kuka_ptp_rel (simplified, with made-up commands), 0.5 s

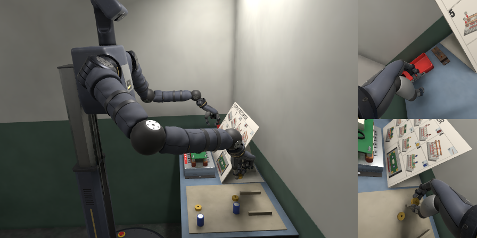R joints 52 46 -73 83 80 -41 -24, 574 -202 949, 1 -1 -100, 62 79 0, 17, tips 16 30 124, 24 62 125, 6 64 125, -9 40 58, -21 40 53. L joints 8 44 -6 85 42 -54 4, 539 447 929, 0 1 -100, -100 -3 0, 29, tips 14 -25 124, 24 -69 125, 6 -69 125, -10 -40 66, -22 -39 60. Torso joints 868. Base. Camera 369 -1039 1475, -3 95 -32, 100 2 -4

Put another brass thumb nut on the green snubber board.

R: PTP_REL {A1 -2.84, A2 -3.39, A3 -3.08, A4 22.13, A5 -29.14, A6 -6.31, A7 35.41}
R: GRIP(2.1)
R: SET_middle({middle_x 0.0, middle_y -1.0, middle_z 0.0})
R: SET_ring({ring_x -0.9, ring_y 0.9, ring_z -0.6})
R: SET_little({little_x -0.3, little_y 0.8, little_z -1.0})
L: PTP_REL {A1 -0.09, A2 0.05, A3 0.06, A4 0.15, A5 0.00, A6 -0.04, A7 0.06}
L: GRIP(29.4)
